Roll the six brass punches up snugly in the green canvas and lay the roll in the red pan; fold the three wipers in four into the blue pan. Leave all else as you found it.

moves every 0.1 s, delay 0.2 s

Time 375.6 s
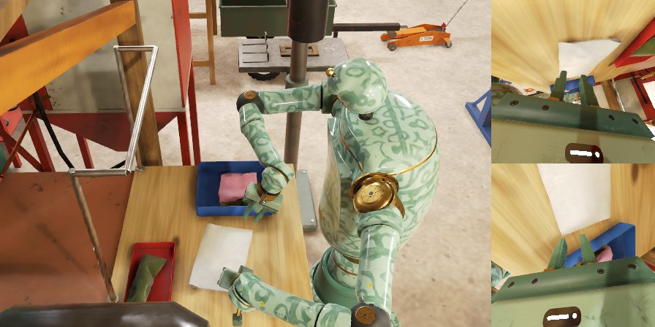C541 R503785516464593507409463519025e505721581 L491783458485571568409462519025e562726388

R491498500501495499503 L504499504497506502503
R482496498501489497504 L509498507494512503504
R479497498501487496500 L510498509492514504500
R480497498500487496500 L509499509492514504500
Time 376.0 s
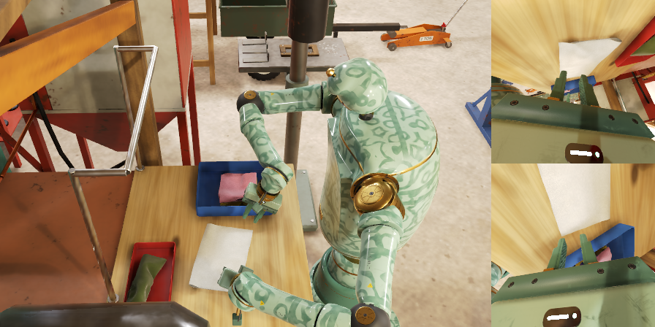C541 R500785515465593506408464514029e505723583 L492783459487573567411461526029e561727388

R482497497500487497500 L508500509492514504500
R482498497501486497504 L508500509492513504505
R483498496501486496500 L507500509493513504500e488498504
R484498496500487496500 L506500509493514504500
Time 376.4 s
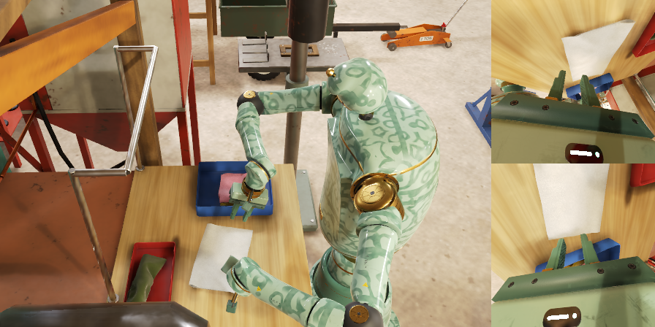C541 R492783514470595500405470494033e505726587 L496783463496580559422460548034e557727389

R484499495500487497500 L506499510492514504500
R485500495500487497504e501511499 L505500510492513504504
R487499495500486496500 L504500509492514504500
R488499495500486497503 L504501509492514504500
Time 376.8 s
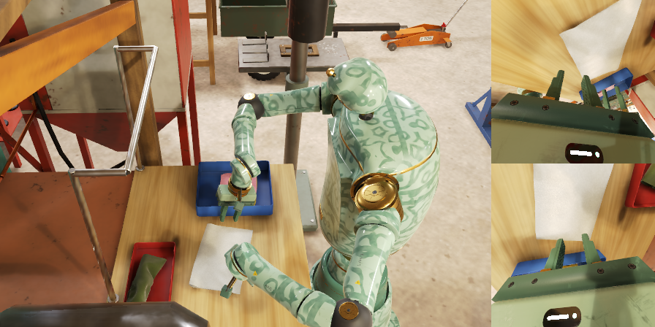C541 R484783512476597495407476474037e506730587 L499783467502587550437462568038e551727392

R489500494500487497500 L503500510492513504500
R491500495501487497500 L502500510493513504503
R491500495502486497500 L501501510493513504500
R491501495503485498500 L500502510494512504500
